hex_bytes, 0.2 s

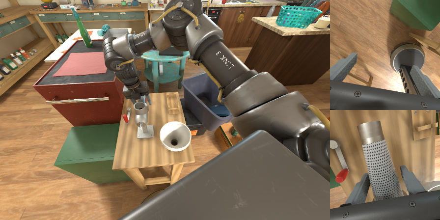R -114 464 438, 20 98 2, 98 -20 10, 62. L -565 254 -3, 0 100 0, 88 0 48, 110. Base. Head -28 50. Camera 607, 0 76 65, 100 0 0

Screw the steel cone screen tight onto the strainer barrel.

8067DC80E9E37FC7FC709800800800800800800000800800800800800
